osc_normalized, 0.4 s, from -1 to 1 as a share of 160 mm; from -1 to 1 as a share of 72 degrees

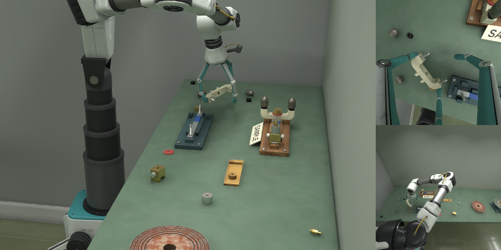R 479 -69 72, 20 17 -97, -40 -88 -24, 117, tips 0 -69 199, 48 27 200, -59 38 199. Base. Camera 481 -2004 795, -6 91 -40, 100 7 -1

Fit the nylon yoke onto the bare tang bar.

[-0.024, 0.182, 0.094, 0.039, -0.340, 0.342, -0.25, 0.000, -0.027, -0.005, 0.035, 0.021, 0.001, -0.028, 0.035, -0.005, 0.000, 0.000, 0.000]
